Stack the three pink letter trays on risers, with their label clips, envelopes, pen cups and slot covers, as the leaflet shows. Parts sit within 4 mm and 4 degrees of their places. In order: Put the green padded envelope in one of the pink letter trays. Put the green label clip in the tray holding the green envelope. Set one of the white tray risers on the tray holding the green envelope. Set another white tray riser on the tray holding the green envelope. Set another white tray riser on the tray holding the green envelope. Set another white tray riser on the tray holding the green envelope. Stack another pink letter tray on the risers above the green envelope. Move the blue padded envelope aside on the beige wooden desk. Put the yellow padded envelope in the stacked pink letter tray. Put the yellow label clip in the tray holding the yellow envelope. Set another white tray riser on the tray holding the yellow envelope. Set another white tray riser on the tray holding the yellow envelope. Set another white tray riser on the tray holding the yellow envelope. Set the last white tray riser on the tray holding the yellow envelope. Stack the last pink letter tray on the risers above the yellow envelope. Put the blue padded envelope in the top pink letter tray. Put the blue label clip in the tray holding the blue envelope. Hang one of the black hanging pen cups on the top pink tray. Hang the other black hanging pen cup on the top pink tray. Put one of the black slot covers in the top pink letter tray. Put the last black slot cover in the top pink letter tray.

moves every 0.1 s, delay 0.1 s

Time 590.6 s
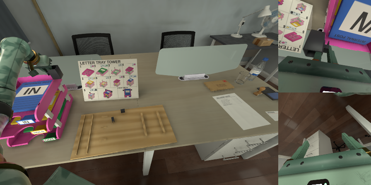C544 R587675233514590540406500534110e536598159 L369599392491588547401500483017e388573300 E520544

L501523500
L500523501497501501500
hold
hold
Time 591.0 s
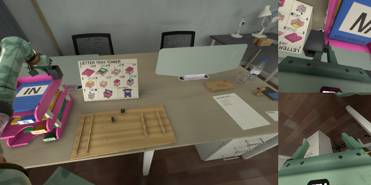C544 R587675233514590540406500534110e536598159 L369599392492588546401499484017e388573300 E520544

L500524501
L501525500498501501500
L501530501
L500535501
L498503503500500500500
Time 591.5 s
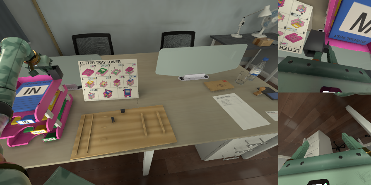C544 R587675233514590540406500534110e536598159 L369599392492588547401499484017e388574300 E520544

L497504504
hold
hold
hold
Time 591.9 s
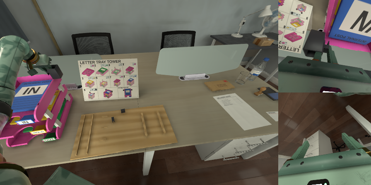C544 R587675232515590540406500534110e537598158 L370599392492588547401500484017e389573299 E520544

L500511500
L500518500499500500500
L501521499497501501500
L502524499495501501500
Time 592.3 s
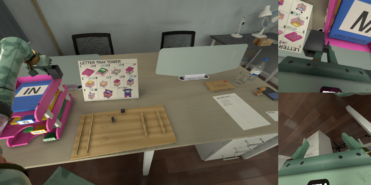C544 R587675232514590540406500534110e536598159 L369599392492587548401500484017e388574299 E520544

L501524500
L501524500
hold
hold
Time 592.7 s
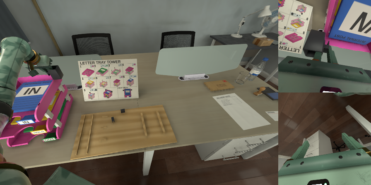C544 R587675233514590540406500534110e536598159 L370599392492588546401499484017e388573300 E520544

hold
L501512500
L502502500498500500500
L504500501
L506499501499500500500
